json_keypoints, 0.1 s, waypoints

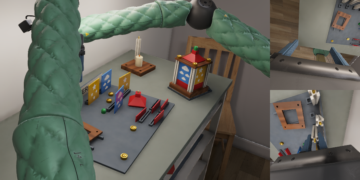R 918 101 137, 0 -1 -100, 99 11 0, 22. L 687 363 340, 0 0 -100, 0 -100 0, 110. Base. Camera 216 852 709, 42 -77 -48, -85 -52 8
{"right": {"points": [918.0, 102.0, 256.7, 896.7, 98.9, 136.8, 938.5, 103.7, 136.7]}, "left": {"points": [687.0, 362.6, 459.8, 686.8, 297.7, 339.8, 686.8, 427.7, 339.9]}, "base": [0.0, 0.0, 0.000]}

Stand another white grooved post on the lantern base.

{"right": {"points": [917.7, 101.4, 257.7, 907.7, 100.3, 137.7, 927.6, 102.3, 137.6]}, "left": {"points": [687.3, 362.2, 459.9, 687.2, 297.3, 339.8, 687.2, 427.3, 340.0]}, "base": [0.0, -0.1, -0.001]}
